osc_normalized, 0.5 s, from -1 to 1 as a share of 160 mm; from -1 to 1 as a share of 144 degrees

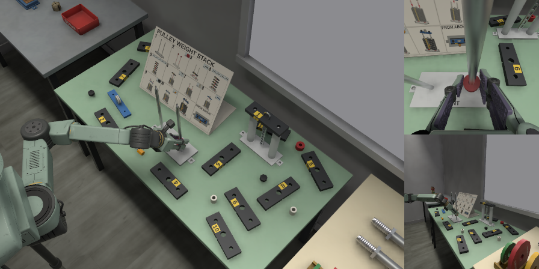R 754 209 90, 65 17 -74, 27 -96 1, 33. Base. Camera 430 -631 1418, 26 51 -82, 89 -46 -1

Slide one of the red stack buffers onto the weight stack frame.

[0.001, -0.001, -0.256, 0.000, 0.000, 0.000, 1.00, 0.000, 0.000, 0.000]
